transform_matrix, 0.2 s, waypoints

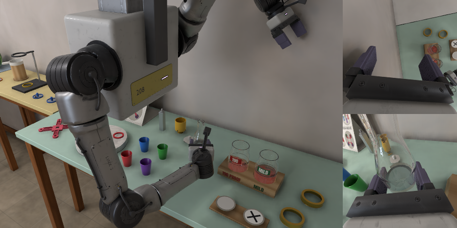R 149 217 97, -51 84 -18, 86 51 0, 57. L 381 469 509, 67 2 -75, -26 -93 -26, 94. Base. Camera 556 -615 749, -48 73 -48, 84 55 -1
right matrix: -0.092 0.858 -0.506 0.149 0.151 0.514 0.844 0.217 0.984 0.001 -0.176 0.097; gripper: 0.057
left matrix: 0.697 -0.264 0.667 0.381 -0.369 -0.929 0.018 0.469 0.615 -0.259 -0.745 0.509; gripper: 0.094
base: 0.000 0.000 0.000

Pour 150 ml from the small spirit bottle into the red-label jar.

right matrix: -0.063 0.857 -0.511 0.149 0.170 0.514 0.841 0.216 0.984 -0.034 -0.178 0.106; gripper: 0.047
left matrix: 0.697 -0.264 0.667 0.380 -0.369 -0.929 0.018 0.469 0.615 -0.259 -0.745 0.509
